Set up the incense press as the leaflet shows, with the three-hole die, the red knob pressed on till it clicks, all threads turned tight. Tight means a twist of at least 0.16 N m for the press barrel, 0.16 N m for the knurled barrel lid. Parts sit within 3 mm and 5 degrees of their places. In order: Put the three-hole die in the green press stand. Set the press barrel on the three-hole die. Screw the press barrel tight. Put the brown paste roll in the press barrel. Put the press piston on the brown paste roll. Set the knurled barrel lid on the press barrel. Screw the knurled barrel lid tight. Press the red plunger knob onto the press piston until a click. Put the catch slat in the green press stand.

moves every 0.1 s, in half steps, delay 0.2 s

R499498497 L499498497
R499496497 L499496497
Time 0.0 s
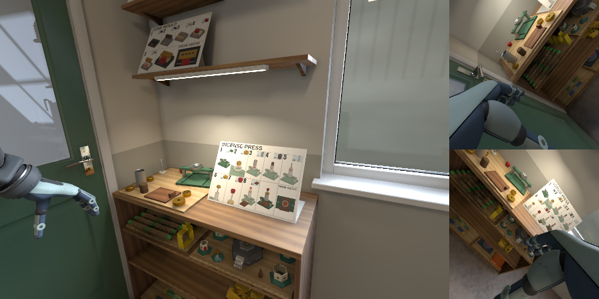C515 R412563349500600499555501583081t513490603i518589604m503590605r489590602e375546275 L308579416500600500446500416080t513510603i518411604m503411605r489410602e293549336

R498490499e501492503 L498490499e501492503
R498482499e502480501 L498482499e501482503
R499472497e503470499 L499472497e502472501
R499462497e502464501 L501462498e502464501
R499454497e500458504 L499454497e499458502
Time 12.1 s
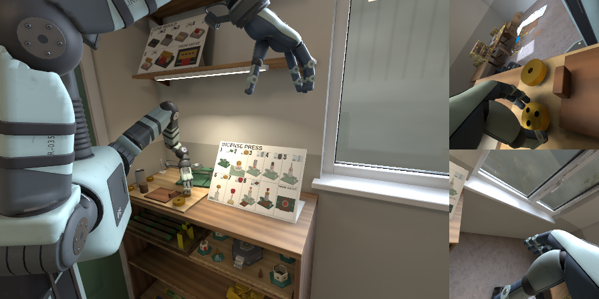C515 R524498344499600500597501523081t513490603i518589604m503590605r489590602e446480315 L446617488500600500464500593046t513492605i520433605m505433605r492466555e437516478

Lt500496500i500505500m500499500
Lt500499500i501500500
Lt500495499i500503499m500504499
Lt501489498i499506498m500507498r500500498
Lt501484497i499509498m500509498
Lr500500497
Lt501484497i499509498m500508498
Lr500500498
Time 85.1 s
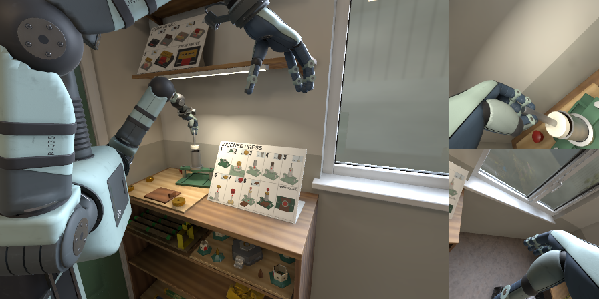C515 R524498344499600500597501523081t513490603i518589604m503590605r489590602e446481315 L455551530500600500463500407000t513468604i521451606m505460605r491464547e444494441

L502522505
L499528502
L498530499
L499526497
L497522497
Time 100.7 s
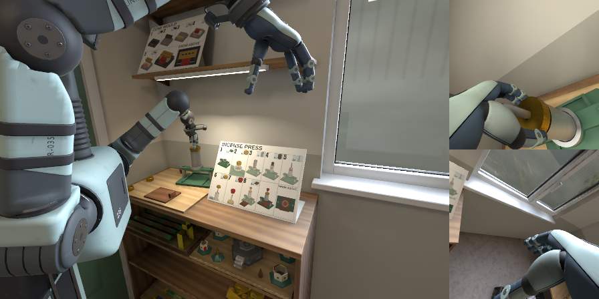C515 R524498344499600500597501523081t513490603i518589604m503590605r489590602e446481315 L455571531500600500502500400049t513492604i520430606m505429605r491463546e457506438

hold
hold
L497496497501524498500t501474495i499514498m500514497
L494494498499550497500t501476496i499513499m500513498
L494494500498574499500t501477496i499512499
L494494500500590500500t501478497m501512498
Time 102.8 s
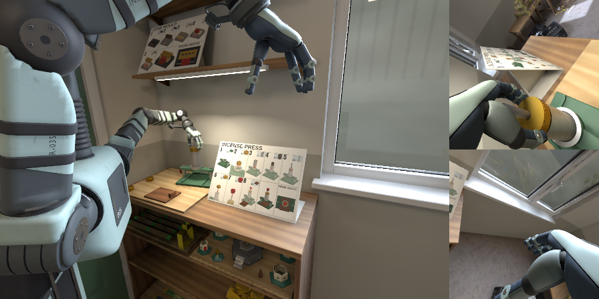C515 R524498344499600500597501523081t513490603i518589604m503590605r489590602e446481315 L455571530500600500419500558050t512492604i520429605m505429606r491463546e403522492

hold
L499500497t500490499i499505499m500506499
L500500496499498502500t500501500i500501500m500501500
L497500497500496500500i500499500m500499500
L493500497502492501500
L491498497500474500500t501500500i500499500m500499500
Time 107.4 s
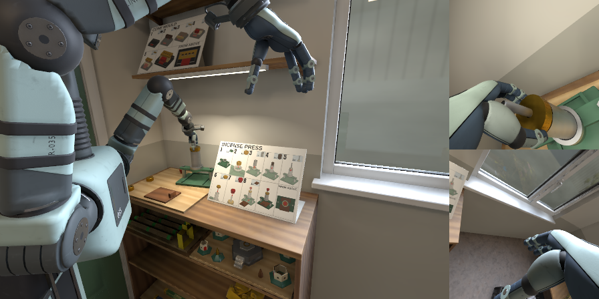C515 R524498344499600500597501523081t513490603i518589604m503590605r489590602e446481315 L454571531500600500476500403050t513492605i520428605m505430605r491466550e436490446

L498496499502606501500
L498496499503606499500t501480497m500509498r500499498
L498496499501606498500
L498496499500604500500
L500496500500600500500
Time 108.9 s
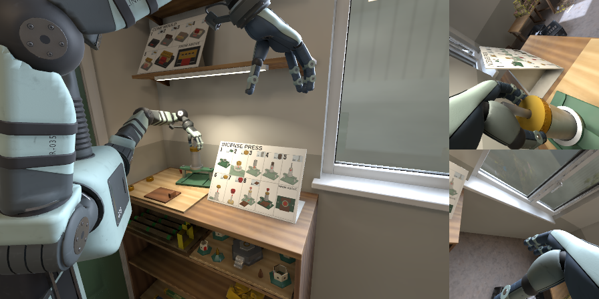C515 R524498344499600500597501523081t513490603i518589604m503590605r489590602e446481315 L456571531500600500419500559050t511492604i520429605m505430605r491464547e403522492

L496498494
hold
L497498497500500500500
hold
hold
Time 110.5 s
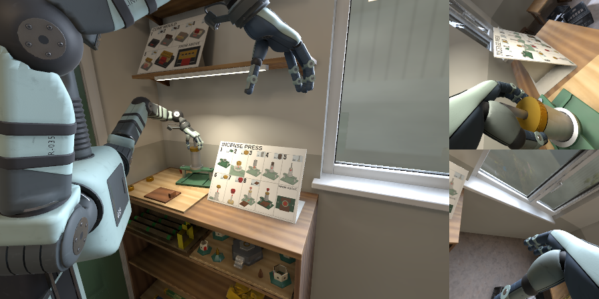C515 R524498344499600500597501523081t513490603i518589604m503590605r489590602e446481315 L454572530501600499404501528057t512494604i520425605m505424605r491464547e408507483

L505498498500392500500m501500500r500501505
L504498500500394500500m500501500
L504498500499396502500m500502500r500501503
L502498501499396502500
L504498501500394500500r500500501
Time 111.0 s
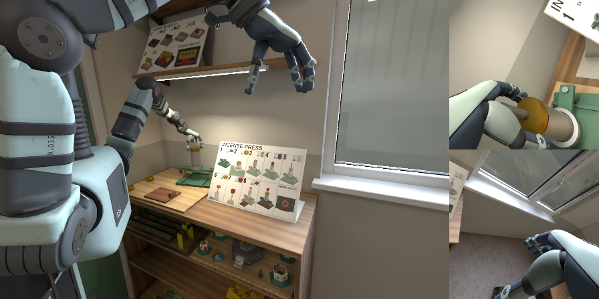C515 R524498344499600500597501523081t513490603i518589604m503590605r489590602e446480315 L455571530501600499430500429067t513500604i520421605m505420605r491466554e431490453

L504498501502394501500
L502498501499394502500
L500498500499394502500
L497498501500394500500
L497500501500396500500
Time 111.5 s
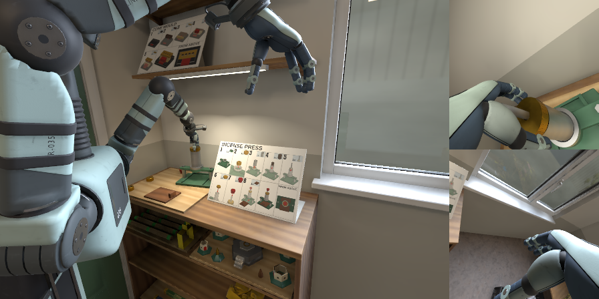C515 R524498344499600500597501523081t513490603i518589604m503590605r489590602e446480315 L456571530500600500509500400067t513500604i520421605m505421605r491466555e445495440

L494500500499412502500
L493500497499430502500
L493498497500460500500
L495498496500486500500
hold
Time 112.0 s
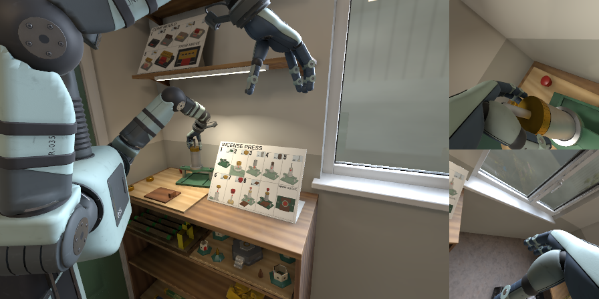C515 R524498344499600500597501523081t513490603i518589604m503590605r489590602e446480315 L455571530500600500583500444067t513500604i520421605m505421605r491466555e452504447

hold
Lt500498500i500502500m500501500
L498498499500502500500t500494500i500505500m500505500
L498496499500504500500i500505500
Lt500494500i500505500m500505500
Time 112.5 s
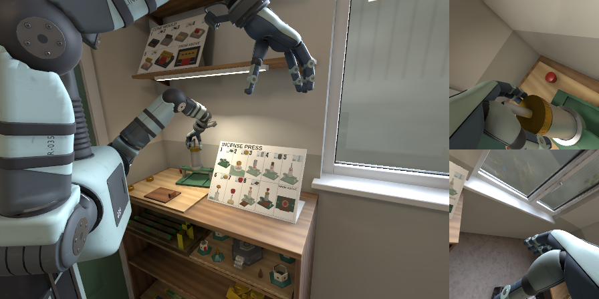C515 R524498344499600500597501523081t513490603i518589604m503590605r489590602e446480315 L455571530500600500584500446066t513500604i520421605m505421605r491466555e452504447

L499498497500504500500t500494500i500505500m500505500
Lt500499500i500505500m500505500
L497498497501504498500i500501500m500505500
L497498497501508498500t500493500i499503500m500503499
L495498496500528500500t500484499i499506500m500505499r500500498
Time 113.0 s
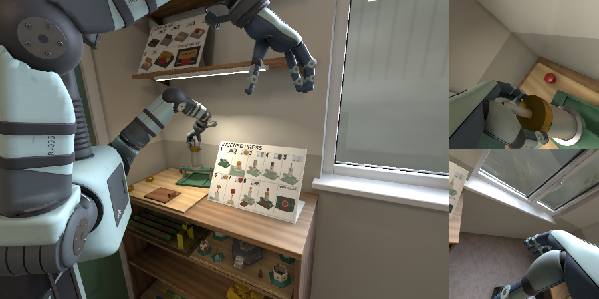C515 R524498344499600500597501523081t513490603i518589604m503590605r489590602e446480315 L455571530500600500583500444053t513494604i520428605m505428605r491466555e452503446

L495498496500552500500t501478498i499510500m500507499
L495498496502576501500t500480498r500500497
L494498498501594498500t500480497i499511499m500509498
L496498499501604498500m500510498r500500498e466468489
L497498501501606498500t499481497i499512499r500500498
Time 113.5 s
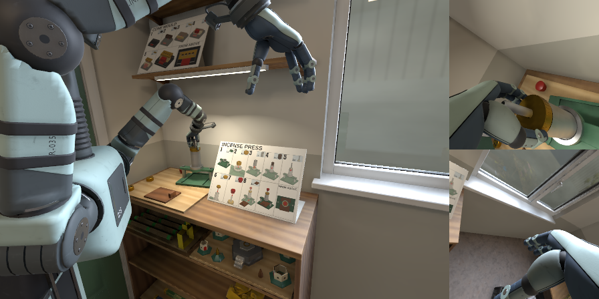C515 R524498344499600500597501523081t513490603i518589604m503590605r489590602e446480315 L455571530500600500550500413050t514491605i520428606m505429605r491466553e448497440

L499496502501606498500r500500498
L499496502501606498500
L499496502501604498500r500499498
L499496502503606499500
L499496502503606499500e431516589
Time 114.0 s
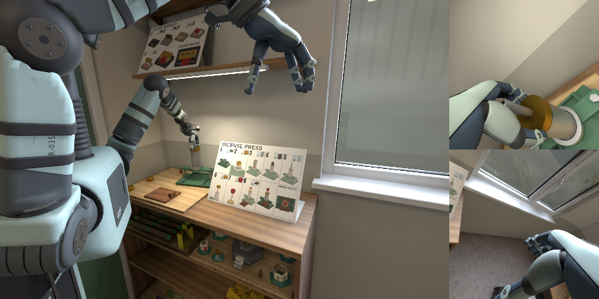C515 R524498344499600500597501523081t513490603i518589604m503590605r489590602e446481315 L454571531500600499458499409050t513491604i520428605m505429605r491466550e432490450

L499498502502606501500r500499498
L499498502500606500500
L499496502500604500500
L499496502500598500500
L502496501500592500500
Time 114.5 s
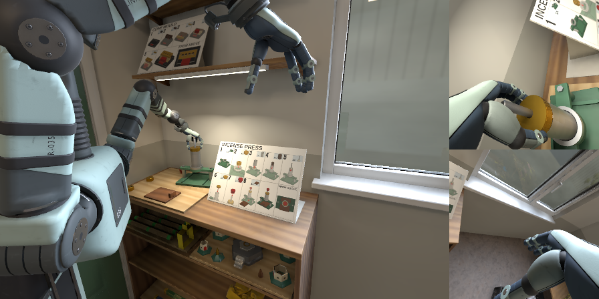C515 R524498344499600500597501523081t513490603i518589604m503590605r489590602e446481315 L455571531500600499401500483050t513492604i520429605m505430605r491465547e414499474

L500496496500582500500
L498500493503568499500
L496500492503546499500
hold
L496498494499504502500
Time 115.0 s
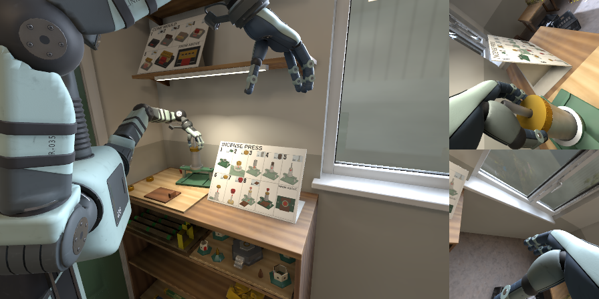C515 R524498345499600499597501523081t513490603i518589604m503590605r489590602e446481315 L456571531500600500414500551050t513492604i520429605m505430605r491464547e405520491

hold
hold
Lt502481498i499510500m500508499r500499500
L496498494500498500500t501491500i500505500m500504500
Lt500501500i500501500m500501500r500501500
L493500495500496500500i500499500m500500499r500501500
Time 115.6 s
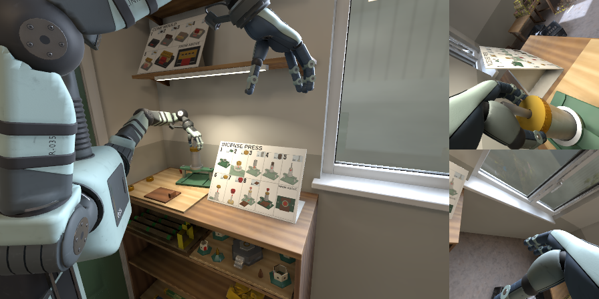C515 R524498344499600500597501523081t513490603i518589604m503590605r489590602e446481315 L455571531500600500419500559050t511492604i520429606m505429605r491464547e403523492

L491500497499492502500m500499500
L489500496499474502500t501500500i500499500e511460481
L489500494497452501500t501502500i500499500m501500500e522420457
L493496491497426501500t500506500i500496500m501497500r500500501
L496496492500406500500t501507500i500493500m501495500r500501504
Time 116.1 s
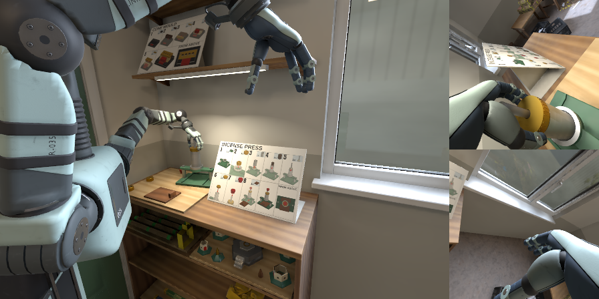C515 R524498344499600499597501523081t513490603i518589604m503590605r489590602e446480315 L454572530500600499412500548055t511493604i520426605m504425605r491465547e405514487

L502496494502396501500m500495500r500501506
L505496498502394501500i500499500r501501505e577434401
L505498498502394501500m500500499r500500504
L504498500500394500500m500501500r500500503
L504496500499394502500m500502500
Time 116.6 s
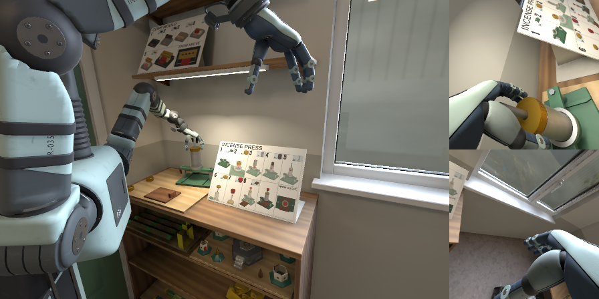C515 R524498344499600500597501523081t513490603i518589604m503590605r489590602e446480315 L455571529500600499404500472068t512500604i520420605m505419605r491466552e420495468

L504496500499396502500
L504498501500394500500
L504498501500394500500
L502498501499394502500
L499500502499396502500
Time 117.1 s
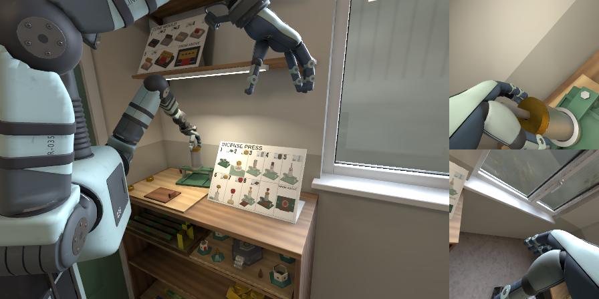C515 R524498344499600500597501523081t513490603i518589604m503590605r489590602e446480315 L456571530501600499478499402067t512501604i520421606m505421605r491466555e443493442

L497500501502394501500
L497500501502396501500
L496500499500408500500
L493500497500428500500
L493498497500458500500
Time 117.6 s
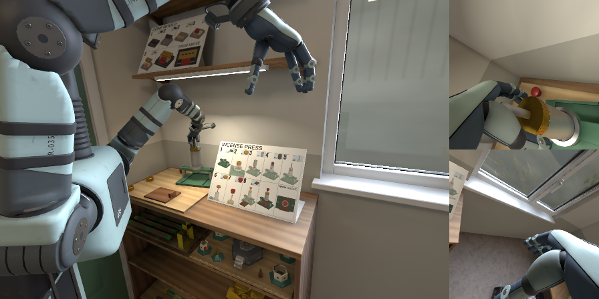C515 R524498344499600500597501523081t513490603i518589604m503590605r489590602e446480315 L456571530500600501567500426067t512501604i520421606m505421605r491466555e452502444

L494498498500482500500
L497498497
hold
Lt500498500m500501500
L499498497500502500500t500494500i500504500m500505500
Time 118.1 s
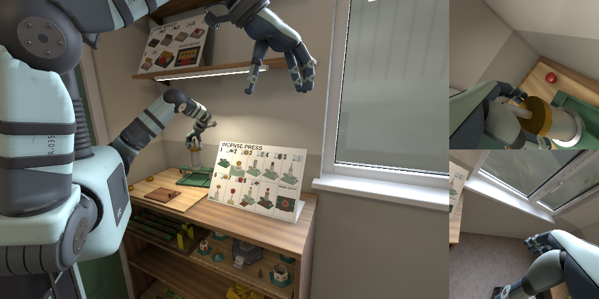C515 R524498344499600500597501523081t513490603i518589604m503590605r489590602e446480315 L455571530500600501585500447067t512501604i520421606m505421605r491466555e453504447

L499498497500504500500
L499498497500504500500t500494500i500504500m500505500
L499498497500504500500t500494500i500504500m500505500
L499498497500504500500t500495500i500504500m500505500
Lt501500500i500504500m500501500
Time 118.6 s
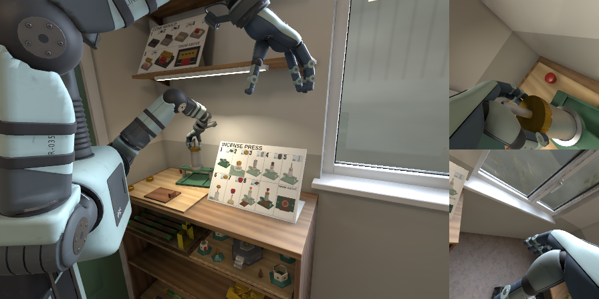C515 R524498344499600500597501523081t513490603i518589604m503590605r489590602e446480315 L455571530500600500583500445056t512494604i520425606m505427605r491466555e453504446

L496498499500504500500t500497500i500501500m500501500
L497498497500506500500t500490500i499503500m500504499r500500499
L495498496500522500500t501482499i499506500m500508499r500500497
L495498496500546500500t501479498i499508500m500509499
L495498496501572498500t500480497i500509499m500510498
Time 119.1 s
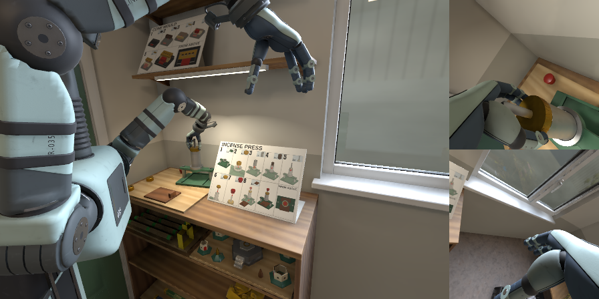C515 R524498344499600500597501523081t513490603i518589604m503590605r489590602e446480315 L455571530500600500580500441052t513492604i520427605m505428605r491466555e452503445

L494498498501592498500i500510499r500500498
L496498500501602498500t499481497r500500498
L497496501500606500500i499510500r500500498
L499496502500606500500e448472530
L499496502501606498500r500499498
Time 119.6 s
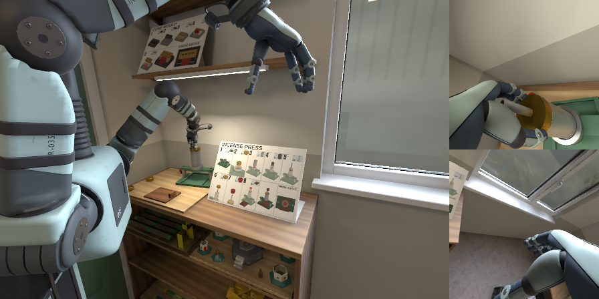C515 R524498344499600500597501523081t513490603i518589604m503590605r489590602e446480315 L454571530500600500518500402050t514491605i520428605m505429605r491466551e445494440

L499496502501606498500
L499496502501606498500
L499496502501606498500r500499498
L499498502501606498500
L501498503503606499500
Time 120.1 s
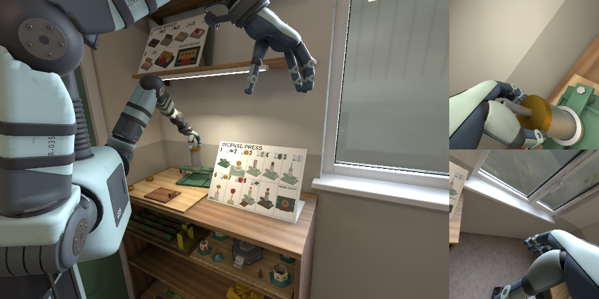C515 R524498344499600500597501523081t513490603i518589604m503590605r489590602e446481315 L454572531500600499429499429050t513491604i520428605m505429605r491465549e426491458

L501496503502606501500
L501496503500600500500
L502494501500590500500
L501496498500582500500
L500498494502572501500t498480497m500509499e459596564
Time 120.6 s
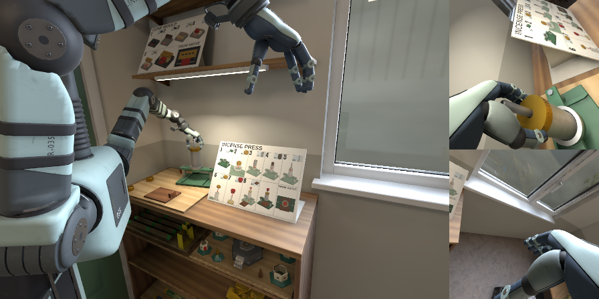C515 R524498344499600500597501523081t513490603i518589604m503590605r489590602e446481315 L455572532500600499401500515050t514492605i520428606m505430605r491464547e409507483

L497500490503554499500
L497498490500528500500
hold
hold
hold
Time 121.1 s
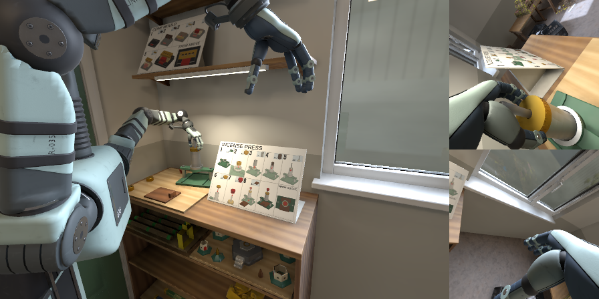C515 R524498344499600499597501523081t513490603i518589604m503590605r489590602e447480315 L456572531500600500419500559050t511492604i520429606m505429605r491464547e403522492

Lt501488499i500505500m500506499
L496500494499496502500t500498500i500501500m500501500
L494500493t500501500i500499500m500499500
L491500495500492500500
L489500496499472502500t501500500i500499500m500499500
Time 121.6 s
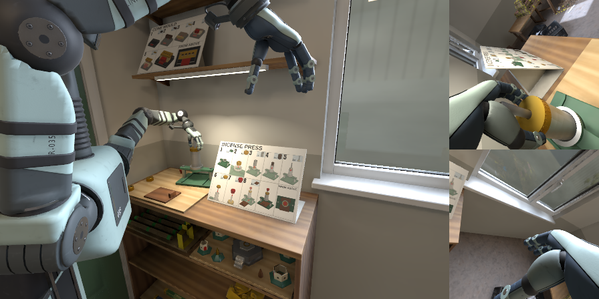C515 R524498344499600500597501523081t513490603i518589604m503590605r489590602e446480315 L455572530500600500418500558053t509493604i520428606m505428605r491464547e403521492

L489498494499448502500t501501500i500499500e527422455
L495496492497424501500t501504500i500496500m500498500e547396426
L498494493500406500500t501507500i500492500m500495500r500501503
L502496494502396501500t502506500m500495500r500501504
L504498495502394501500i500498500m500496500r500501504
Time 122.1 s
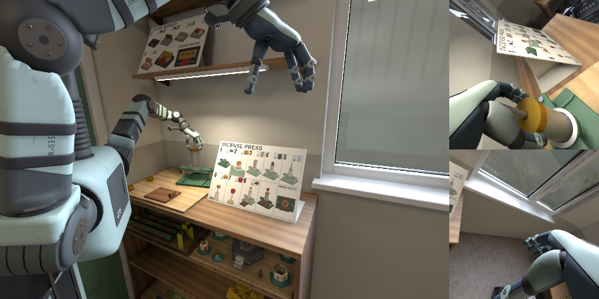C515 R524498344499600500597501523081t513490603i518589604m503590605r489590602e446480315 L454572529500600498400500509062t511497604i520422606m505423605r491464548e412502477

L505498498502394501500i499502500m500499500r500501505
L504498500500394500500m500501500r500501504
L504498500500396500500i500501500r500501503
L504498501499396502500
L504498501499394502500r500500501
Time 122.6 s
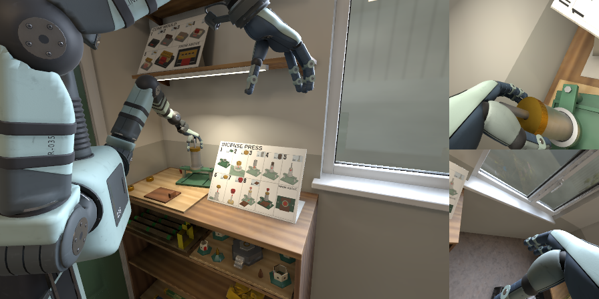C515 R524498344499600500597501523081t513490603i518589604m503590605r489590602e446480315 L455572529501600499436500423067t512501604i520421606m505420605r491466554e430490453

L504498501500394500500
L502498501500394500500
L499498502499394502500
L499500502499394502500
L497500501502396501500
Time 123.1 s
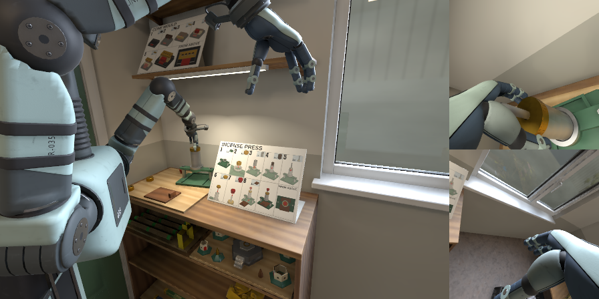C515 R524498344499600500597501523081t513490603i518589604m503590605r489590602e446480315 L456571530500600499528499404067t512501604i520421606m505421605r491466555e447496440

L494500500502410501500
L493498497500430500500
L493498495500460500500
L495498496500486500500
hold
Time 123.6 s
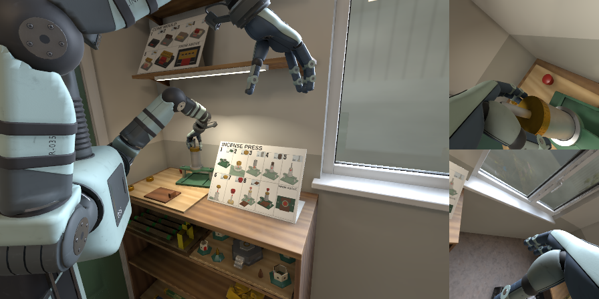C515 R524498344499600500597501523081t513490603i518589604m503590605r489590602e446480315 L455572530500600501583500444067t512501604i520421606m505421605r491466555e452503446

hold
Lt500497501m500501500
L498500499500504500500t500494501i500504500m500505500
Lt500494500
L496498499500504500500t500497500i500504500m500505500
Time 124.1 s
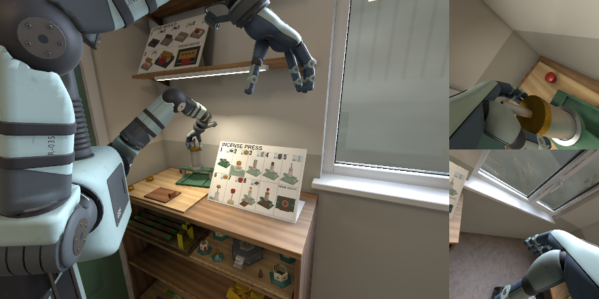C515 R524498344499600500597501523081t513490603i518589604m503590605r489590602e446480315 L455572530500600500584500446063t512498605i520422606m505422605r491466555e452504447

L497496497500504500500t500498500i500504500m500505500
Lt500497500i500504500m500505500
L499498497500502500500i500504500m500505500
L497498497500508500500t500501500i500499500m500501500
L495498496500528500500t500494500i499502500m500503499r500500499
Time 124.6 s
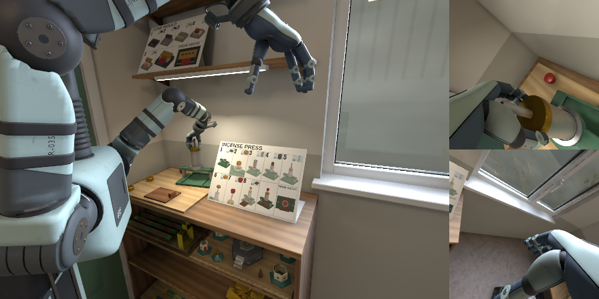C515 R524498344499600500597501523081t513490603i518589604m503590605r489590602e446480315 L455572530500600500583500444054t512494605i520427606m505428606r491466555e452503447

L495498496501552498500t501487499i499506500m500506499r500500498
L495498496501576498500t501481498i499509499m500509498r500500497
L496498499501594498500
L498496499500602500500t500482498i500511499m500511498r500500498
L499496502500606500500r500500498
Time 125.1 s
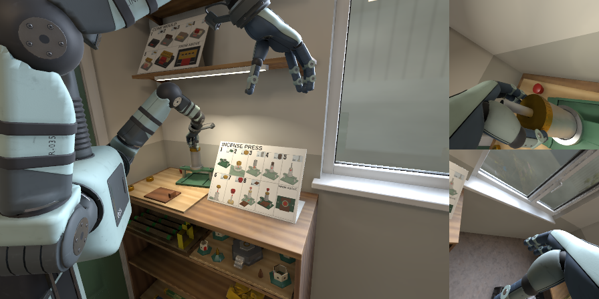C515 R524498344499600500597501523081t513490603i518589604m503590605r489590602e446480315 L454572530500600500542500409050t514491605i520428605m505430605r491466553e448497440

L499496502501606498500r500500498e443472534
L502496501501606498500r500500498
L502496501501606498500
L500496500501604498500r500499498
L500496500503604499500
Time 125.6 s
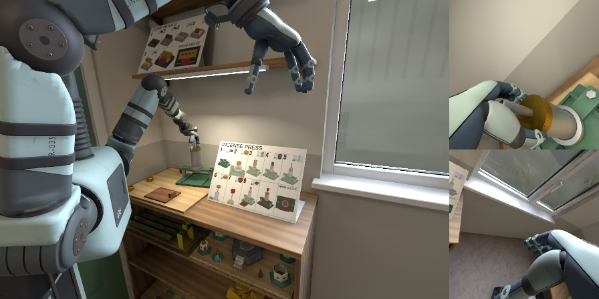C515 R524498344499600500597501523081t513490603i518589604m503590605r489590602e446481316 L454572531500600499449499414049t512492605i520429605m505431605r491466550e432490451

L500496500503606499500
L500496500500606500500t501481497r500499499
L500496500500604500500
L501496498501600498500
L501494498501596498500
